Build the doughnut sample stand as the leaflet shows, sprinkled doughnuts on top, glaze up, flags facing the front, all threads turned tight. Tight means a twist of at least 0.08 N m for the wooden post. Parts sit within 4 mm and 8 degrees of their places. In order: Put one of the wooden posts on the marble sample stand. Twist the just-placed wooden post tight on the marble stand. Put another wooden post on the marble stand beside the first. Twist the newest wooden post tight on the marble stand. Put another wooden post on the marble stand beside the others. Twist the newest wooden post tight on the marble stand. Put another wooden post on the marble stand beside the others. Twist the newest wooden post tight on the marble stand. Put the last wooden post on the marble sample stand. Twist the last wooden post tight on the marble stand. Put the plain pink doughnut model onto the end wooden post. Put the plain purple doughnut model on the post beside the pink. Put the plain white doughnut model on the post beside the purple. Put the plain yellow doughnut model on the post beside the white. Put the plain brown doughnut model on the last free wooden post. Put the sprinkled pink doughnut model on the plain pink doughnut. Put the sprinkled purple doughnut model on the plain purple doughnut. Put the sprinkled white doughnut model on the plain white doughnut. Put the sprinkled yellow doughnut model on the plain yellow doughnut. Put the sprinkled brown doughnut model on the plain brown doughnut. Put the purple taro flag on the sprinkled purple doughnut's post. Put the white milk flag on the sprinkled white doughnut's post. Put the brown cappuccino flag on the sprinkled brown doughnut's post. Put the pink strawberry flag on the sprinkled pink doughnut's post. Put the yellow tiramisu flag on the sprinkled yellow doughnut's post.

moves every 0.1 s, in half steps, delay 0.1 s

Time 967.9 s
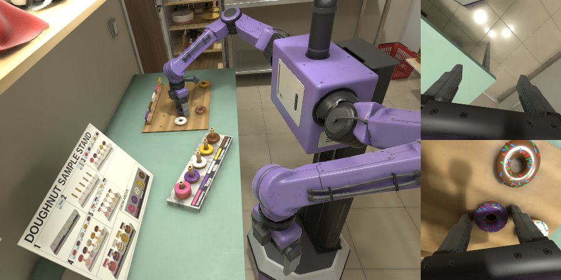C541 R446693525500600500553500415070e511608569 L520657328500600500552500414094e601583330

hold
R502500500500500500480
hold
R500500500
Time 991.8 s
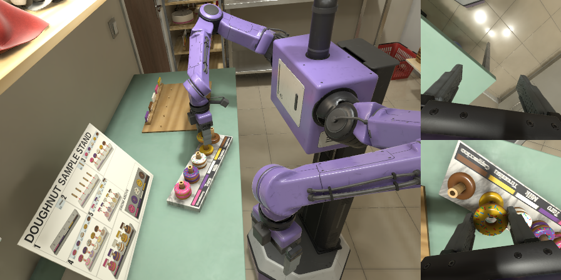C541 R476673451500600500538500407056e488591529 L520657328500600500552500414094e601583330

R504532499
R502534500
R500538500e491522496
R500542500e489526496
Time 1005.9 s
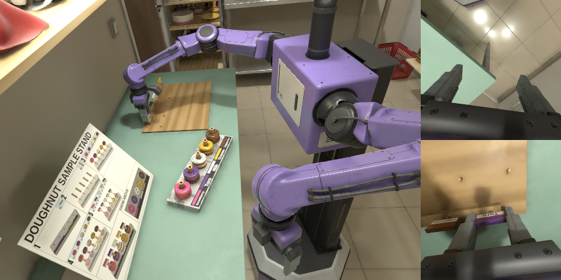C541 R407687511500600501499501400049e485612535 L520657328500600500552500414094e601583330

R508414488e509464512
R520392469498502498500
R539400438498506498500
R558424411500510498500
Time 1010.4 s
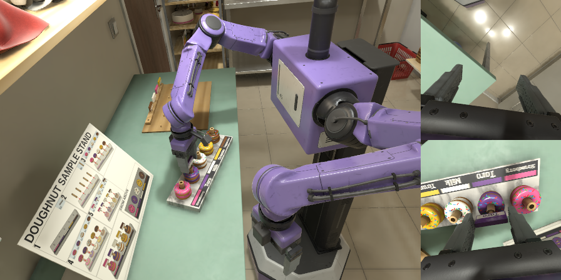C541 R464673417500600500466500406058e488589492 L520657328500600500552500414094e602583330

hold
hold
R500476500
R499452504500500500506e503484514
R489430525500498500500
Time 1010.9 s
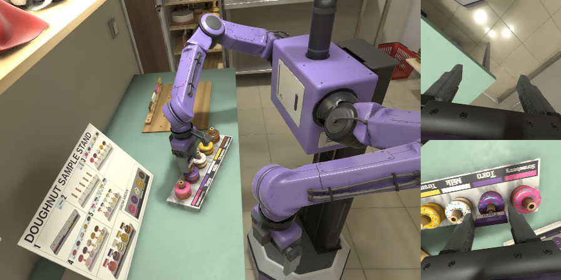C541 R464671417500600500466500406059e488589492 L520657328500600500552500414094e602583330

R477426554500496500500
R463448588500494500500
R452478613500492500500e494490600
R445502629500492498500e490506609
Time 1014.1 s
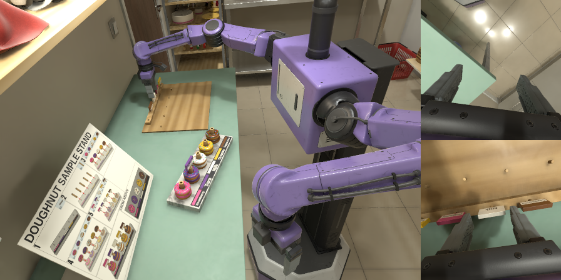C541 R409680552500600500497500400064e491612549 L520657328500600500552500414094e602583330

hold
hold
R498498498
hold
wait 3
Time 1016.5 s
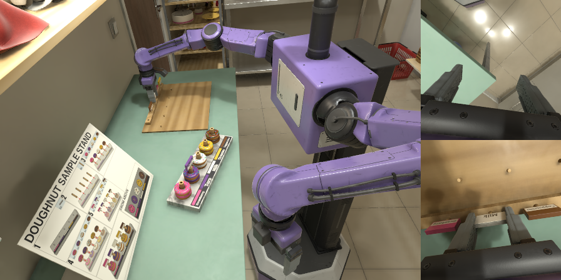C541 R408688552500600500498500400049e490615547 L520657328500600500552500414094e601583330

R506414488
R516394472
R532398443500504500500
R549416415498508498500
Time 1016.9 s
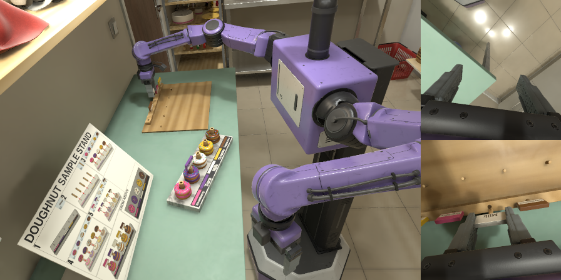C541 R409678550500600500498500400049e492611549 L520657328500600500552500414094e602583330

R562446392498510498500e535460537
R567466380500510498500e529470528
R570480374500510498500
R571486371500510498500
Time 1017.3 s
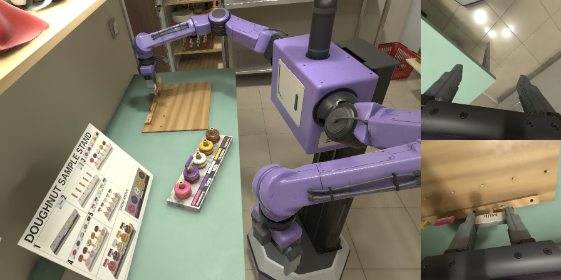C541 R416666535499600500493500400049e498603555 L520657328500600500552500414094e601583330

R571488371498510498500
R573488371500510498500e502474491
R573486371500510498500e496474484
R573486371500510498500e493472477
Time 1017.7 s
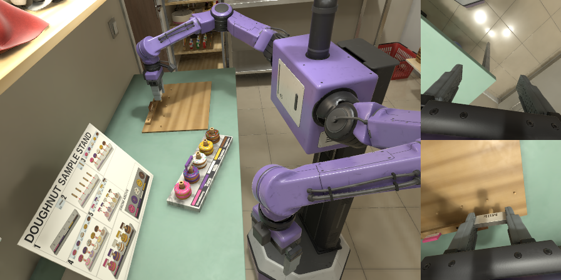C541 R427664515499600500488500401049e500598556 L520657328500600500552500414094e601583330

R571486371498510498500e489468468
R571488371498510498500e485466460
R571488371500512498500e481466453
R571486371500510498500e479464445
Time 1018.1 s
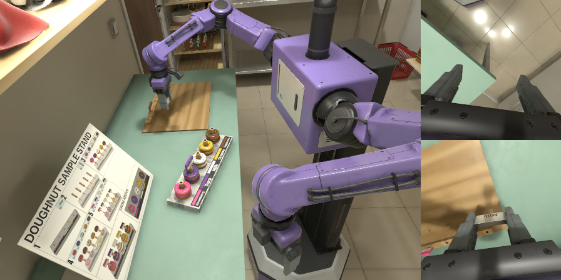C541 R438662495500600500482500402049e498594551 L520657328500600500552500414094e601583330

R571486371500510500500e480462437
R571486371498510500500e480462431
R571486371498510500500e483462424
R572486373498510498500e483464418
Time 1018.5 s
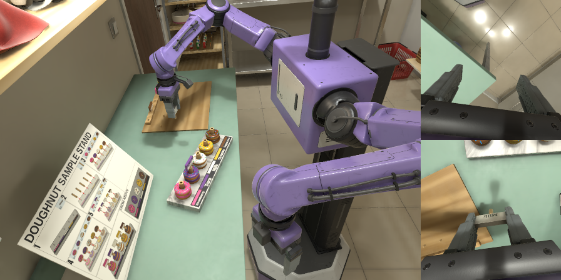C541 R448660474500600500477500403049e495588542 L520657328500600500552500414094e601583330

R572486373500510498500e486466411
R570488374500510498500e489468404
R568492376500512500500e492472401
R563498381498510500500e494480403
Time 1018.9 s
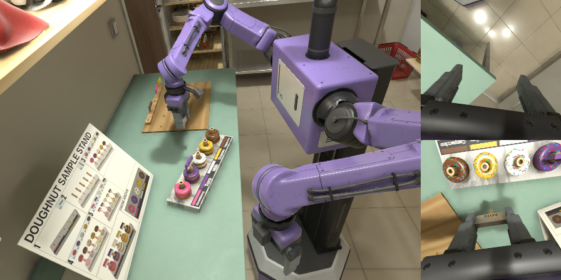C541 R459657454500600500471500404049e492582528 L520657328500600500552500414094e601583330

R555518399498508500500e493492415
R542540423e488508431
R526554453e486518456
R513556475498502500500
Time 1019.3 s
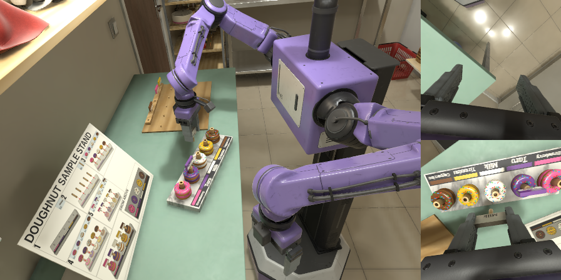C541 R468659437500600501466501406049e491580514 L520657328500600500552500414094e602583330

R504540491
hold
hold
hold
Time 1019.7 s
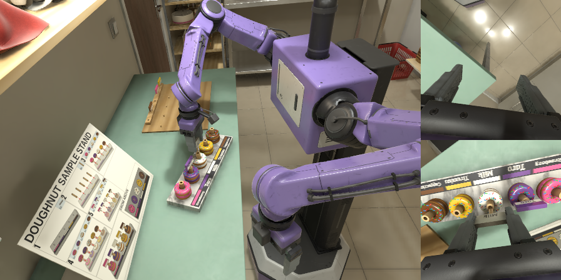C541 R470666433500600500466500406049e489582510 L520657328500600500552500414094e601583330

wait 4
R500500502
hold
hold
hold
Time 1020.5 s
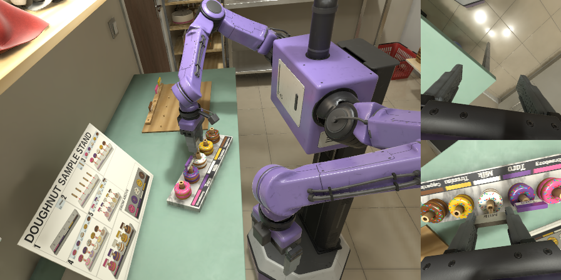C541 R470667434500600500466500406049e489582510 L520657328500600500552500414094e601583330

R502508502
R502516502
R504522501
R502524502
R502526500
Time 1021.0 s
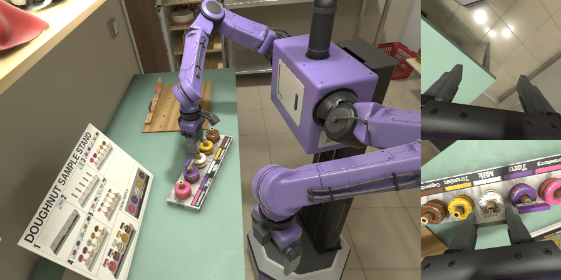C541 R470669434500600500466500406049e489583510 L520657328500600500552500414094e601583330

R500526500
hold
R500510500
hold
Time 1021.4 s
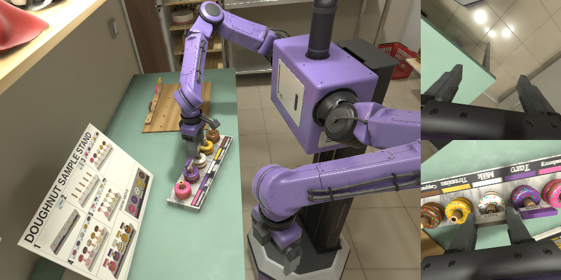C541 R470672434500600500466500406049e488584509 L520657328500600500552500414094e601583330

hold
R500502502500498500510
R500502502500498500509
hold
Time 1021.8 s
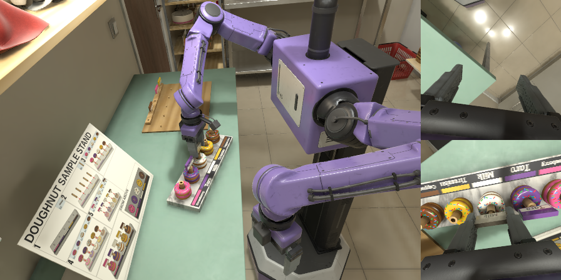C541 R470673434500600500466500406059e488584509 L520657328500600500552500414094e601583330

hold
hold
hold
R500474500e503494505
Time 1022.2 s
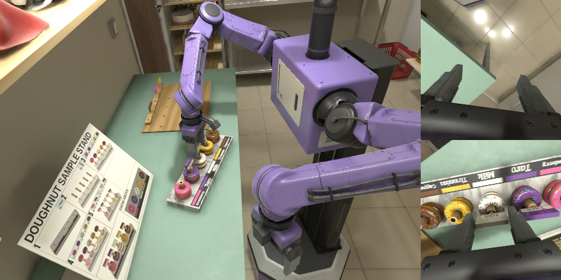C541 R470673434500600500466500406058e488584509 L520657328500600500552500414094e601583330

R497450505500500500506e509484514
R483428524500498500500e512478536
R465428553500496500500e513480559
R444452587500492500500e508498580
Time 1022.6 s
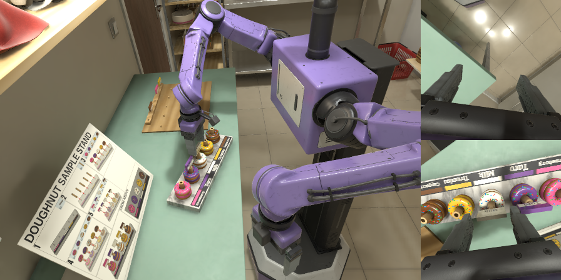C541 R470667435500600500467500406064e489582511 L520657328500600500552500414094e601583330

R428484608500490500500e504514591
R419510623502490498500e503530594
R416520626502490500500e504536589
R416522628502488500500e507538587
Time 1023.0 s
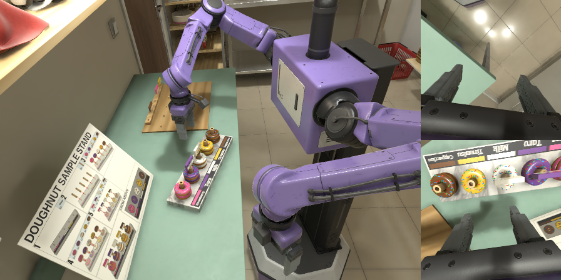C541 R460662449500600499471499404064e490583525 L520657328500600500552500414094e601583330

R418522627502488500500e510540580
R416522628500488500500e512540573
R416524628500488500500e513540565
R414522628500488502500e511542557
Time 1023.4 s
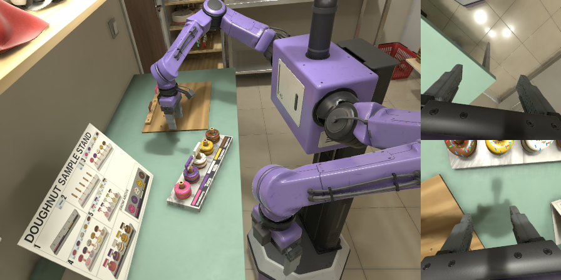C541 R447665470500600499477500403064e492590538 L520657328500600500552500414094e602583330

R416522628502488502500
R416522628502490502500
R416522628502490500500
R416522628500490500500e501538522
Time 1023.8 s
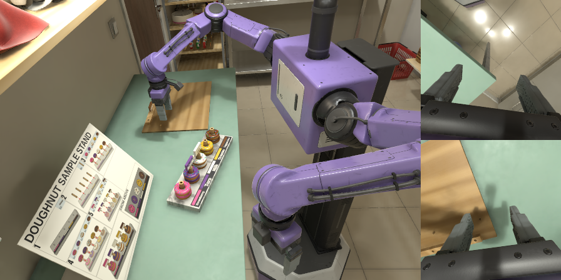C541 R434669490500600500484500401064e494596546 L520657328500600500552500414094e602583330

R416522628500488500500e497538515
R416522628500488502500e494542510
R418522625500488502500
R421524620500488502500
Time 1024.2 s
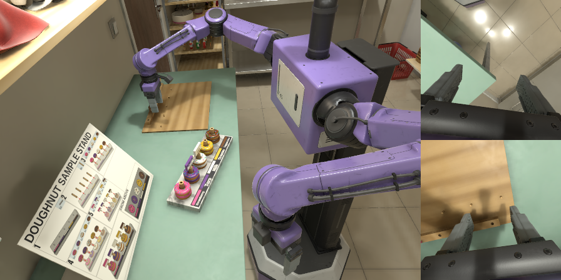C541 R421672510501600499490499401064e494602549 L520657328500600500552500414094e602583330

R426526609500490502500
R444534580502492502500
R462538552
R481532525
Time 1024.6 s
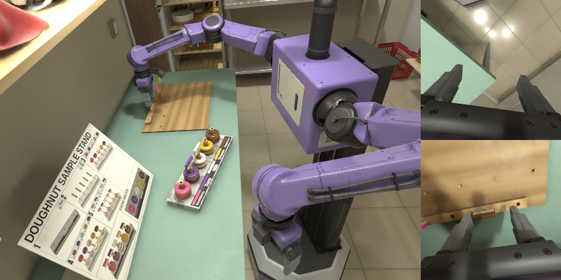C541 R410677529501600499496499400064e490608546 L520657328500600500552500414094e602583330

R492518508
hold
hold
hold
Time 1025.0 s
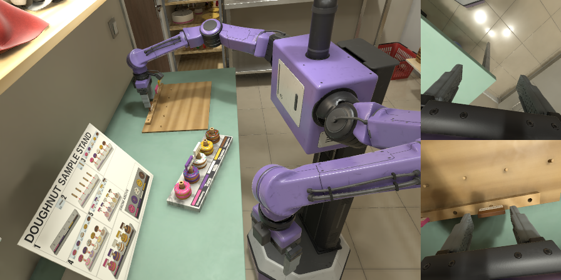C541 R407681532500600500497500400064e489610544 L520657328500600500552500414094e602583330

R500500500
R500508500
R500522500
R502536498
R500540498
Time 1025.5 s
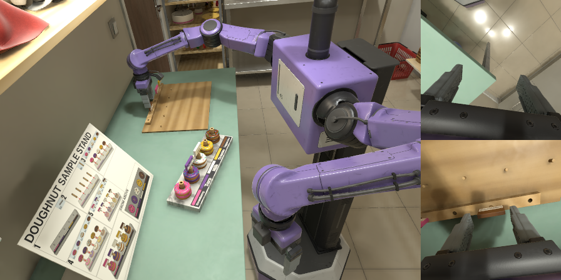C541 R407682532500600500497500400064e489610544 L520657328500600500552500414094e601583330

R500534500
R500522500
hold
hold
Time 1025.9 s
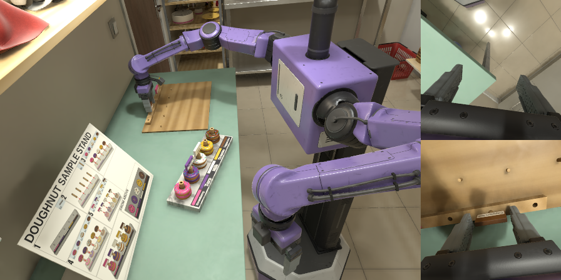C541 R407687532500600500497500400064e488613543 L520657328500600500552500414094e602583330

R500500500498500500480
hold
hold
hold
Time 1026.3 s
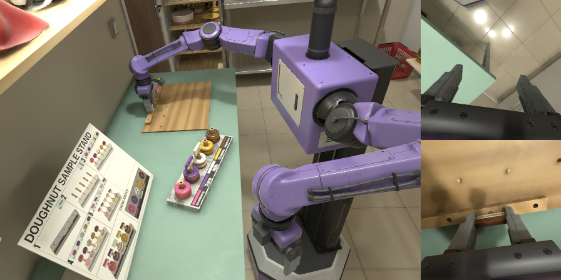C541 R407688532500600500497500400049e488613543 L520657328500600500552500414094e601583330

hold
R500498500500500500493
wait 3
R500478500
R503452497e509484512
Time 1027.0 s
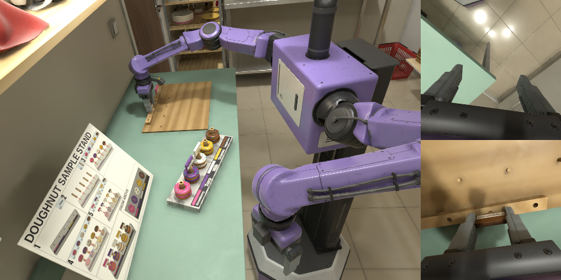C541 R407687532500600500497500400049e488613543 L520657328500600500552500414094e601583330

R521426483500502500500
R543414466502506500500
R571428441502508500500
R593450424500512500500
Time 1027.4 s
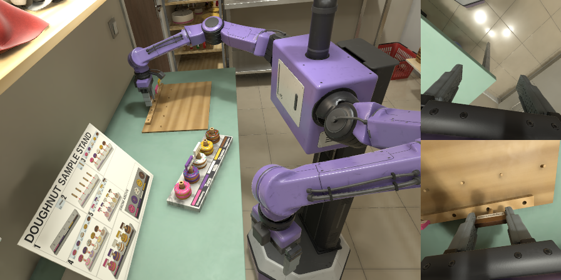C541 R411677529499600500495500400049e491608547 L520657328500600500552500414094e601583330

R608470414500512498500e546464551
R613480409500514498500e541476544
R614482407499514496500
R614484407500514498500
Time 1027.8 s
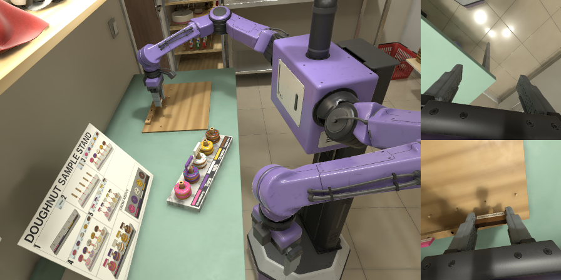C541 R426671515499600500488500401049e498602555 L520657328500600500552500414094e601583330

R616484406500512498500
R616484406500512498500
R616482406500514498500e513474501
R616482406499514496500e505474493
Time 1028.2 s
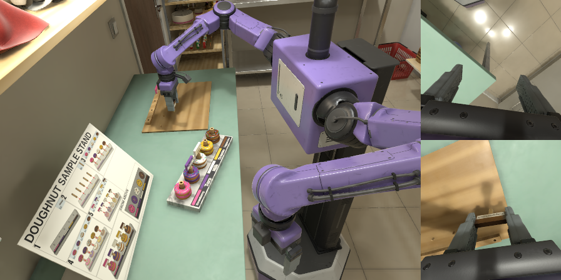C541 R444668500499600501482500402049e502598558 L520657328500600500552500414094e601583330

R614482407500514498500
R614482407500514498500
R614484407500514498500
R617484408500514498500e489458459
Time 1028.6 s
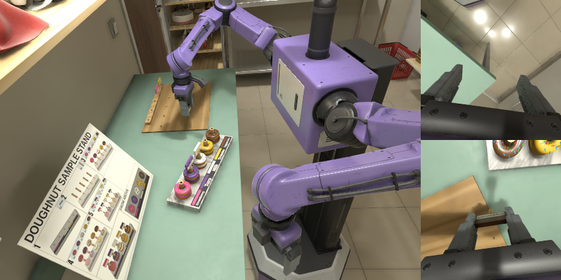C541 R461665485499600501474500403049e503593556 L520657328500600500552500414094e601583330

R611486411500512498500
R601492420498512498500
R577508440
R548524460498506498500
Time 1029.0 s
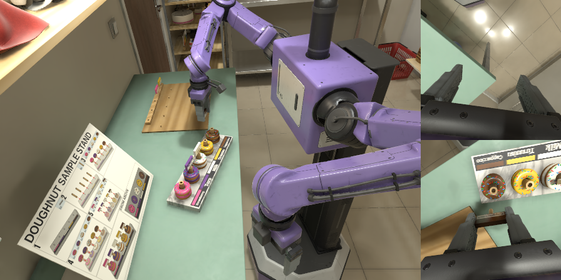C541 R478663471499600500467500405049e501585549 L520657328500600500552500414094e601583330

R524526480
R510518492
hold
hold
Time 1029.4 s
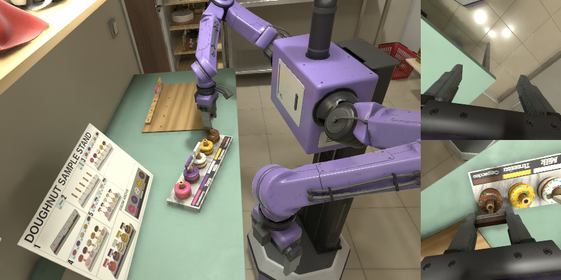C541 R482667467500600500466500406049e499584545 L520657328500600500552500414094e601583330

hold
hold
hold
R500508502
R502514502
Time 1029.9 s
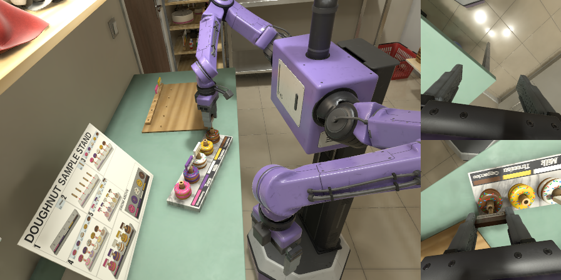C541 R482667467500600500466500406049e499584545 L520657328500600500552500414094e601583330

R502522502
R502524500e491514496
R500524500e489516496
R500524500
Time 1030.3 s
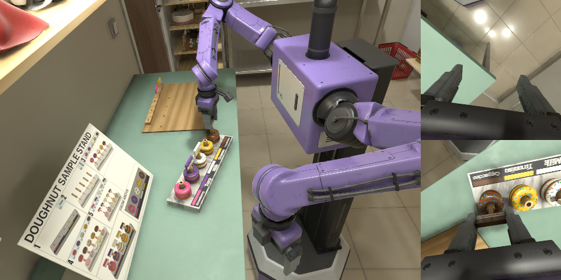C541 R483670467500600500466500406049e498585544 L520657328500600500552500414094e601583330

hold
R500510500
hold
hold
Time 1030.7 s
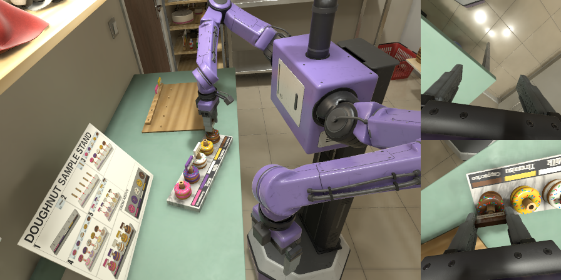C541 R482673467500600500466500406049e497587544 L520657328500600500552500414094e601583330

hold
hold
R500502500500500500510
R500502500500500500509
hold
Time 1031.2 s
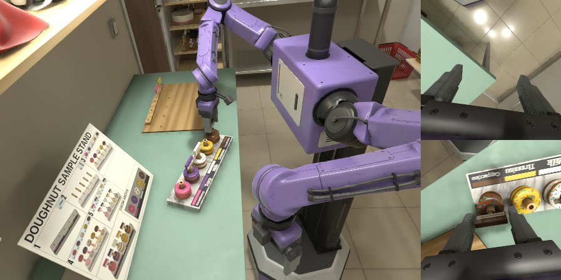C541 R482673467500600500466500406059e497587544 L520657328500600500552500414094e601583330

hold
hold
hold
R500478500
R497458505
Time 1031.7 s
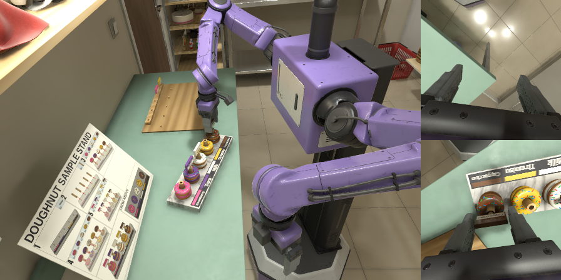C541 R482673467500600500466500406058e497587544 L520657328500600500552500414094e601583330

R484446522
R470450542e532498542
R464468551e529510547
R465484547e521516540
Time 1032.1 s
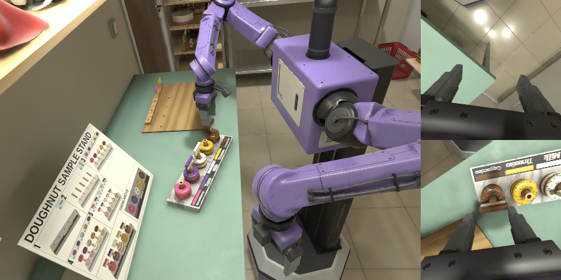C541 R480665471500600500466500406058e500585547 L520657328500600500552500414094e601583330

R476494532e512514524
hold
hold
hold
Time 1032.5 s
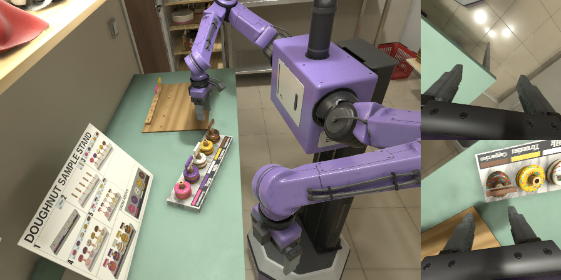C541 R476664476500600499466499406058e503587553 L520657328500600500552500414094e602583330

hold
hold
B504500498
B516500491
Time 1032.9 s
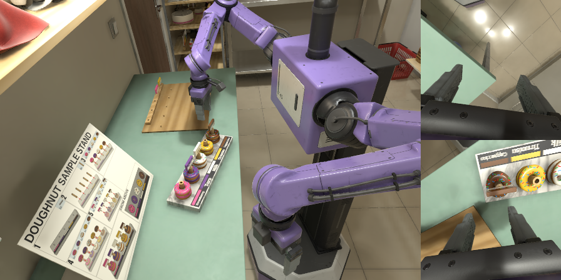C541 R476664476500600500466500406058e503587553 L520657328500600500552500414094e602583330

B533500482
B547499473
L484504500 B553498468
R490506503 B550498469
